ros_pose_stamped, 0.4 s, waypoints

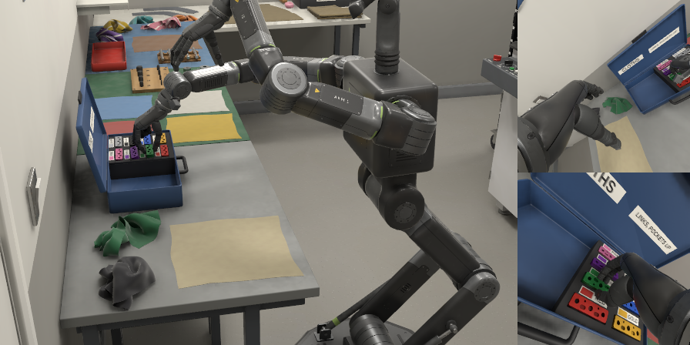R 638 -370 927, -1 0 -100, 100 1 -1, 17, tips 15 30 125, 24 62 125, 7 62 125, -10 43 56, -22 41 51. L 499 -74 1282, 0 0 -100, -100 0 0, 96, tips 15 12 123, 21 -106 124, 4 -106 125, -13 -107 122, -28 -104 102. Base. Camera 680 1652 1808, -17 -88 -44, -98 20 -1
right_pose: {position: {x: 0.6379, y: -0.3697, z: 0.9268}, orientation: {x: -0.704, y: -0.710, z: 0.002, w: 0.002}}
right_gripper: {position: 0.0168}
right_thumb: {thumb_x: 0.0149, thumb_y: 0.0302, thumb_z: 0.1246}
right_index: {index_x: 0.0238, index_y: 0.0622, index_z: 0.1250}
right_middle: {middle_x: 0.0068, middle_y: 0.0618, middle_z: 0.1252}
right_ring: {ring_x: -0.0104, ring_y: 0.0431, ring_z: 0.0557}
right_little: {little_x: -0.0219, little_y: 0.0415, little_z: 0.0511}
left_pose: {position: {x: 0.4991, y: -0.0739, z: 1.2820}, orientation: {x: -0.708, y: 0.707, z: 0.000, w: 0.001}}
left_gripper: {position: 0.0960}
left_thumb: {thumb_x: 0.0151, thumb_y: 0.0120, thumb_z: 0.1231}
left_index: {index_x: 0.0211, index_y: -0.1057, index_z: 0.1242}
left_middle: {middle_x: 0.0040, middle_y: -0.1062, middle_z: 0.1253}
left_ring: {ring_x: -0.0125, ring_y: -0.1069, ring_z: 0.1215}
left_little: {little_x: -0.0281, little_y: -0.1044, little_z: 0.1022}
base: {forward: 0.0000, left: 0.0000, turn_left: 0.000}

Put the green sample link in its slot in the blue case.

right_pose: {position: {x: 0.6395, y: -0.3704, z: 0.9272}, orientation: {x: -0.704, y: -0.710, z: 0.002, w: 0.002}}
right_gripper: {position: 0.0022}
right_thumb: {thumb_x: 0.0168, thumb_y: 0.0488, thumb_z: 0.1187}
right_index: {index_x: 0.0227, index_y: 0.0546, index_z: 0.1226}
right_middle: {middle_x: 0.0057, middle_y: 0.0517, middle_z: 0.1209}
right_ring: {ring_x: -0.0106, ring_y: 0.0434, ring_z: 0.0555}
right_little: {little_x: -0.0213, little_y: 0.0410, little_z: 0.0520}
left_pose: {position: {x: 0.4993, y: -0.0739, z: 1.2819}, orientation: {x: -0.708, y: 0.707, z: 0.000, w: 0.000}}
base: {forward: 0.0001, left: -0.0001, turn_left: 0.000}
